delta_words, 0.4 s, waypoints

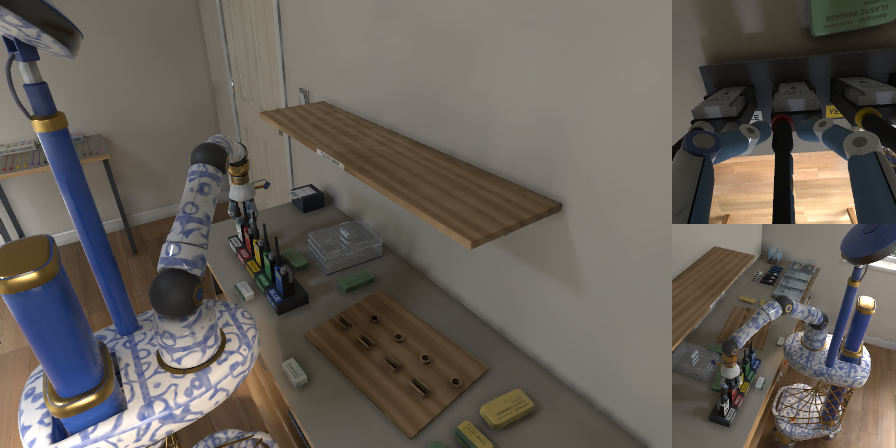R -337 746 1288, 0 100 0, -7 0 -100, 27, tips 0 -22 146, 19 11 147, -18 11 147. Base. Camera 915, -1 51 86, 100 2 0

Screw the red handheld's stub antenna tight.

R right 0 close 15t500508500i494496500m508495500 B500500500
